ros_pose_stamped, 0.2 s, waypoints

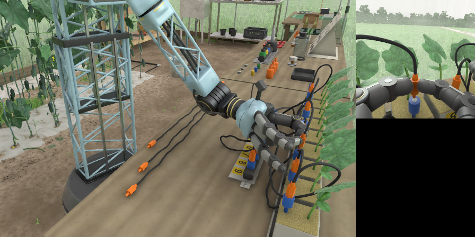R 959 -7 146, 100 2 -8, 2 -100 -1, 5, tips 0 -16 158, 30 96 176, 0 12 161, -30 96 176. Base. Camera 1195 -618 495, -66 60 -45, 67 74 1
pose: {position: {x: 0.9593, y: -0.0075, z: 0.1456}, orientation: {x: -0.734, y: -0.005, z: -0.679, w: 0.011}}
gripper: {position: 0.0046}
thumb: {thumb_x: 0.0000, thumb_y: -0.0159, thumb_z: 0.1584}
index: {index_x: 0.0303, index_y: 0.0957, index_z: 0.1760}
middle: {middle_x: 0.0000, middle_y: 0.0120, middle_z: 0.1615}
ring: {ring_x: -0.0303, ring_y: 0.0958, ring_z: 0.1760}
base: {forward: 0.0000, left: 0.0000, turn_left: 0.000}

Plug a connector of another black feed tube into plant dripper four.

pose: {position: {x: 0.9587, y: -0.0082, z: 0.1346}, orientation: {x: -0.728, y: -0.010, z: -0.686, w: 0.009}}
gripper: {position: 0.0000}
thumb: {thumb_x: 0.0000, thumb_y: 0.0040, thumb_z: 0.1446}
index: {index_x: 0.0303, index_y: 0.0956, index_z: 0.1761}
middle: {middle_x: 0.0000, middle_y: -0.0204, middle_z: 0.1368}
ring: {ring_x: -0.0303, ring_y: 0.0959, ring_z: 0.1760}
